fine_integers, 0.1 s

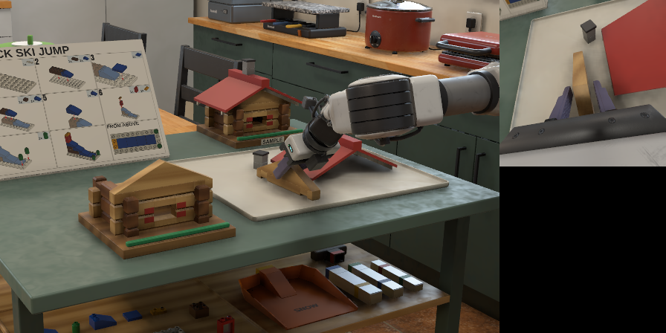R 738 57 44, 69 -16 -70, -23 -97 0, 40. Base. Camera -302 1371 545, 63 -72 -28, -75 -66 2
73824,5738,4434,27987,-3239,11705,4033,0,0,0

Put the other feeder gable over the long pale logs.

73813,5741,4456,27994,-3244,11703,33,0,-3,0
